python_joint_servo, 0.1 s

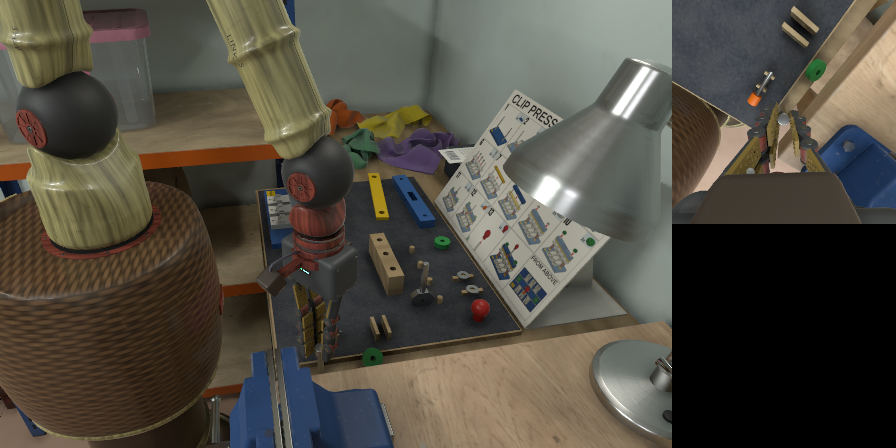R joints 34 2 42 112 0 25 -74, 363 -226 20, 0 0 -100, 64 -77 0, 15. Torso joints 249. Camera 309 -720 551, 13 83 -55, 99 -15 0
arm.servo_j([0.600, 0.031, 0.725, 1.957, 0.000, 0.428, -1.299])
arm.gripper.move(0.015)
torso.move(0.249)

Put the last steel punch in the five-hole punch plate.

arm.servo_j([0.599, 0.013, 0.712, 1.965, 0.000, 0.451, -1.298])
arm.gripper.move(0.008)
